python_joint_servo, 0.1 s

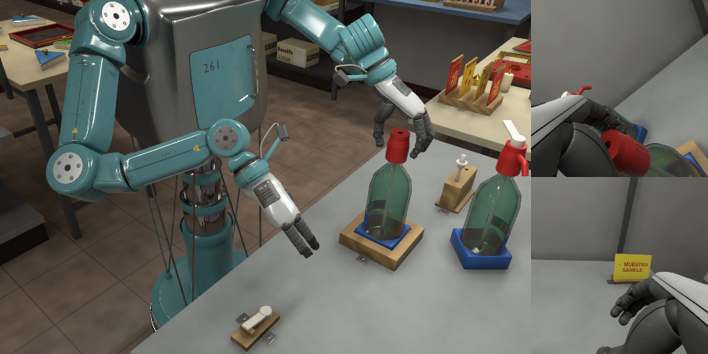R joints 31 39 -37 115 17 -76 89, 530 -204 160, 27 41 -87, 83 -55 0, 39, tips 15 20 124, 24 74 125, 7 74 125. L joints 67 9 -54 89 22 -102 60, 567 48 253, 1 1 -100, -99 -16 -1, 56, tips 15 -12 124, 24 -83 126, 6 -83 125. Torso joints 362. Base. Camera 873 -697 690, -55 62 -56, 75 66 -1
right.servo_j([0.549, 0.683, -0.638, 2.010, 0.291, -1.318, 1.552])
right.gripper.move(0.039)
right.move_thumb(0.015, 0.020, 0.124)
right.move_index(0.024, 0.074, 0.125)
right.move_middle(0.007, 0.074, 0.125)
left.servo_j([1.172, 0.149, -0.949, 1.553, 0.376, -1.779, 1.050])
left.gripper.move(0.056)
left.move_thumb(0.015, -0.012, 0.124)
left.move_index(0.024, -0.083, 0.126)
left.move_middle(0.006, -0.083, 0.125)
torso.move(0.362)
base.move(0.000, 0.000, 0.000)

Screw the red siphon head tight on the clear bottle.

right.move_index(0.024, 0.073, 0.125)
right.move_middle(0.007, 0.075, 0.125)
left.servo_j([1.173, 0.148, -0.948, 1.548, 0.376, -1.775, 1.049])
left.gripper.move(0.050)
left.move_thumb(0.015, -0.017, 0.124)
left.move_index(0.024, -0.078, 0.126)
left.move_middle(0.006, -0.078, 0.125)
